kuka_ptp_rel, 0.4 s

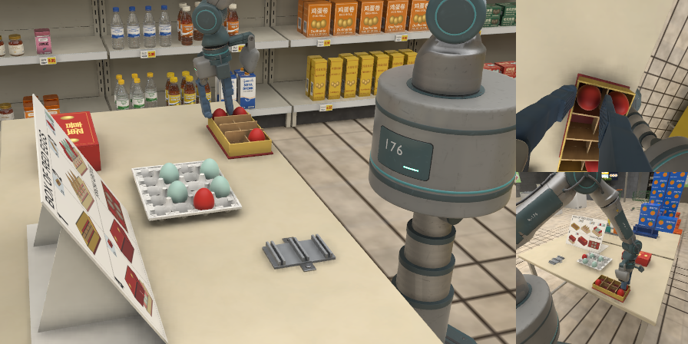R joints 58 49 98 -9 41 -118, 297 -466 56, -16 7 -98, -91 38 17, 42. Torso joints 256. Base. Camera 1330 829 673, -60 -67 -43, -76 65 2

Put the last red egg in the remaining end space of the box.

PTP_REL {A1 -3.90, A2 -5.21, A3 2.55, A4 1.24, A5 2.95, A6 2.68}
